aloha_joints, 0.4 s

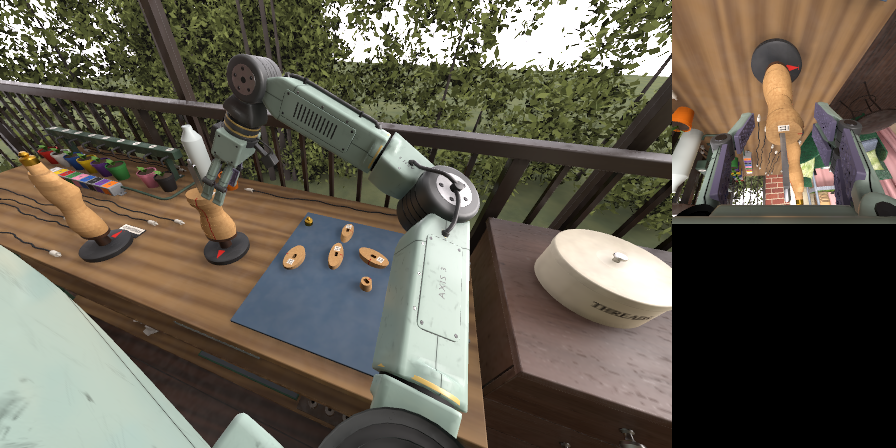R joints -6 104 -67 88 114 -84 -9, 482 506 218, -25 43 -86, -92 -37 8, 68. Torso joints 568. Base. Camera 228 45 506, 64 40 -66, 53 -85 0
[-0.106, 1.809, -1.170, 1.540, 1.993, -1.470, -0.161, 0.57, 0.568, 0.000, 0.000, 0.000]

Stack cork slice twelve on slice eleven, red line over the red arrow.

[0.157, 1.904, -1.099, 1.799, 1.946, -1.400, 0.332, 0.54, 0.567, 0.000, 0.000, 0.000]
